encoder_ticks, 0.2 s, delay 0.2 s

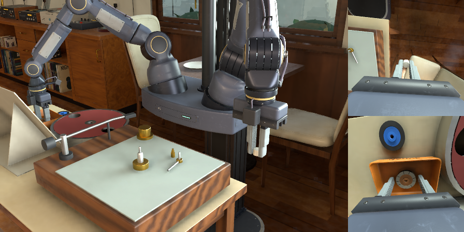R joints 29 45 -15 83 -8 41 -31, 444 -501 19, -1 0 -100, 2 100 0, 66. L joints 14 25 -25 84 -7 61 -33, 425 492 197, 0 0 -100, -1 100 0, 17. Torso joints 524. Base. Camera 1108 873 593, -68 -64 -37, -68 74 -3
2373,2564,1878,2987,1956,2515,1694,66,2211,2329,1760,3008,1973,2743,1669,17,524,0,0,2048

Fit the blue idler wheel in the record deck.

2357,2482,1872,3017,1947,2566,1689,74,2211,2329,1760,3008,1973,2743,1669,0,524,0,0,2048
